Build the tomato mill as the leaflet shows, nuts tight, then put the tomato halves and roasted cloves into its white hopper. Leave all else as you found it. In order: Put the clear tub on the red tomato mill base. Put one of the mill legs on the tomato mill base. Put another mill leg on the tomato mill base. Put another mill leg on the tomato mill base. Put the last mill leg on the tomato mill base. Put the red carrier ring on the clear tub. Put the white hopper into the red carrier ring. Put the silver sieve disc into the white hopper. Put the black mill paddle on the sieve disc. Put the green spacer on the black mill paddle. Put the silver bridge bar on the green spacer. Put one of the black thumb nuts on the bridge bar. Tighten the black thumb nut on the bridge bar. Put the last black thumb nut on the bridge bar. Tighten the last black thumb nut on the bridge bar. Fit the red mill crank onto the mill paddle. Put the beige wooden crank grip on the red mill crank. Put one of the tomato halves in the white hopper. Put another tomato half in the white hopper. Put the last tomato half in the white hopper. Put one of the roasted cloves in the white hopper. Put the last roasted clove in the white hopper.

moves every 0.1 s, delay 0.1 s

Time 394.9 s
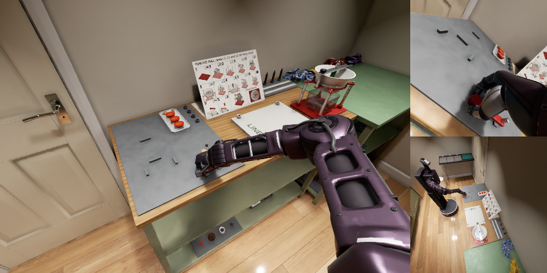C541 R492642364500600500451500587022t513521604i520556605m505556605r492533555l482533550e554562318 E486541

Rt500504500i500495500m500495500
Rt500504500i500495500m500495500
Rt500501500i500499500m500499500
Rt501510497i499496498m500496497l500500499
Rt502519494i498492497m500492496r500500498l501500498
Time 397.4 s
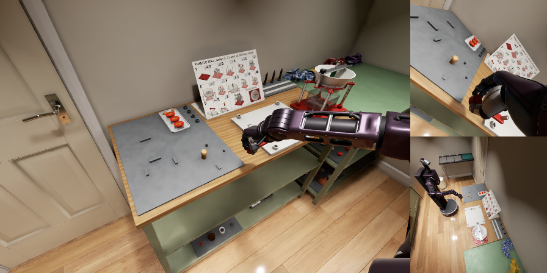C541 R532613365509599505457500590015t512524604i520551605m505553605r491535547l482535543e586548299 E486541

B501497501
B504491503
B507484505
B510477507
B513471509
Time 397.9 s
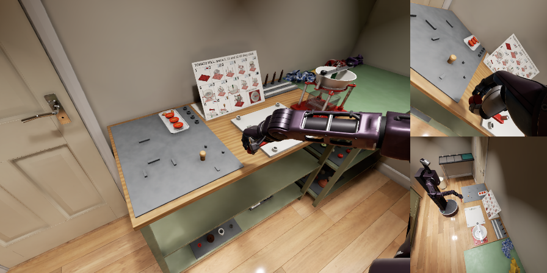C541 R533613365509599505457500590015t512524604i520551605m505553605r491535547l482535543e586548299 E486541

B516464511
B518459513
B520455515
B522451516
B524447517
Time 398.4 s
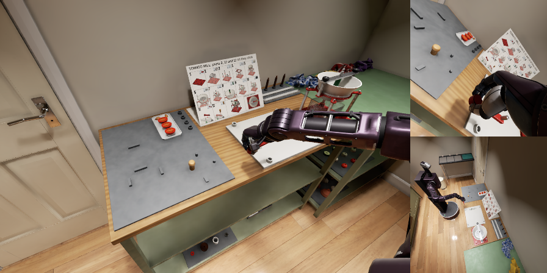C541 R533613365509599505457500590015t512524604i520551605m505553605r491535547l482535543e584548297 E486541

B525443518
B526441519
B527439519
B528438519
B528439519
